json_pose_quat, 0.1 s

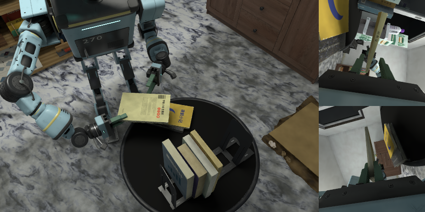R 502 -23 139, -13 99 0, 1 1 -100, 13. L 379 133 138, 77 -64 1, -1 1 100, 43. Base. Camera 1188 -82 1100, -57 19 -80, 35 94 -3
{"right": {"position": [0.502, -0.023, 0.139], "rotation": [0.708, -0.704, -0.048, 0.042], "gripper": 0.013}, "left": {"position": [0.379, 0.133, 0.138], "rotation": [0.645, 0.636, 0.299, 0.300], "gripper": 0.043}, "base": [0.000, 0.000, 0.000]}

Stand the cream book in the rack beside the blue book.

{"right": {"position": [0.501, -0.023, 0.140], "rotation": [0.712, -0.700, -0.048, 0.042], "gripper": 0.000}, "left": {"position": [0.383, 0.131, 0.138]}}
